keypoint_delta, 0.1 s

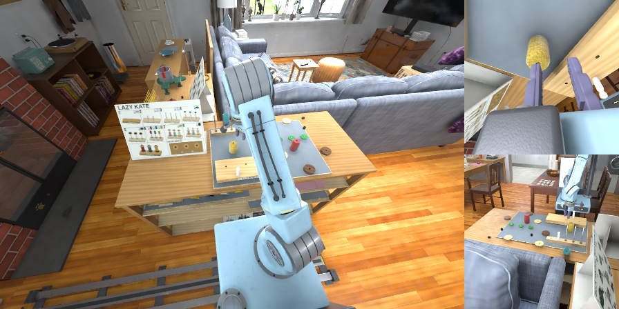R 33 576 586, 0 100 -1, 76 -1 -65, 31. Base. Head -10 52. Camera 716, 0 79 62, 100 0 0

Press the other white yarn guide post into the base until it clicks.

R502500532506500508494500496 B500500500
